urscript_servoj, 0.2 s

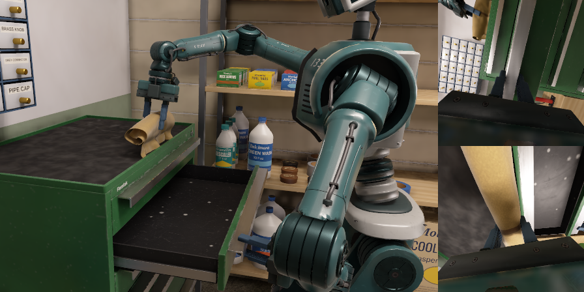R joints 111 22 -114 76 -65 69 -43, 559 -80 1032, 10 16 -98, -100 -1 -10, 36. L joints 29 53 -124 115 -90 -89 33, 253 169 823, 94 -34 0, 0 0 -100, 24. Torso joints 408. Base. Camera 182 932 1265, 17 -95 -26, -98 -19 3
servoj([1.9337, 0.3754, -1.9850, 1.3313, -1.1355, 1.2098, -0.7455]) # right
rq_move(172) # right
servoj([0.4996, 0.9280, -2.1584, 2.0083, -1.5716, -1.5575, 0.5778]) # left
rq_move(200) # left
set_torso([0.408])
set_base([0.000, 0.000, 0.0000])

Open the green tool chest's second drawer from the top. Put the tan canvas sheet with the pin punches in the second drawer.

servoj([2.0213, 0.4783, -2.0219, 1.6352, -1.2259, 1.1013, -0.5557]) # right
rq_move(194) # right
servoj([0.5039, 0.9235, -2.1540, 2.0134, -1.5638, -1.5494, 0.5785]) # left
rq_move(255) # left
